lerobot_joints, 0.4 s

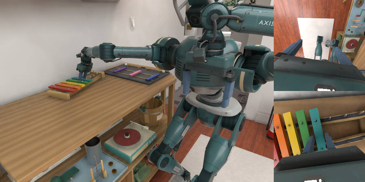R joints 98 23 98 78 96 61 -39, 330 -744 59, 17 -38 -91, -91 -41 0, 36. L joints 135 50 -105 112 124 -98 61, 364 202 250, 0 0 -100, 0 -100 0, 110. Torso joints 263. Base. Camera 802 433 476, -58 -71 -41, -76 65 -4
{"right_j1.pos": 97.6, "right_j2.pos": 23.0, "right_j3.pos": 97.9, "right_j4.pos": 78.0, "right_j5.pos": 96.1, "right_j6.pos": 60.8, "right_j7.pos": -38.9, "right_grip.pos": 32, "left_j1.pos": 134.9, "left_j2.pos": 49.7, "left_j3.pos": -105.4, "left_j4.pos": 112.3, "left_j5.pos": 123.6, "left_j6.pos": -97.7, "left_j7.pos": 61.0, "left_grip.pos": 100, "t1.pos": 263.4, "forward.pos": 0.0, "left.pos": 0.0, "turn_left.pos": 0.0}

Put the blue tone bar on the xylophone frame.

{"right_j1.pos": 102.1, "right_j2.pos": 19.4, "right_j3.pos": 92.3, "right_j4.pos": 86.2, "right_j5.pos": 92.3, "right_j6.pos": 64.8, "right_j7.pos": -35.3, "right_grip.pos": 32, "left_j1.pos": 134.9, "left_j2.pos": 49.7, "left_j3.pos": -105.4, "left_j4.pos": 112.2, "left_j5.pos": 123.6, "left_j6.pos": -97.7, "left_j7.pos": 61.0, "left_grip.pos": 100, "t1.pos": 263.4, "forward.pos": 0.1, "left.pos": 0.0, "turn_left.pos": 0.0}
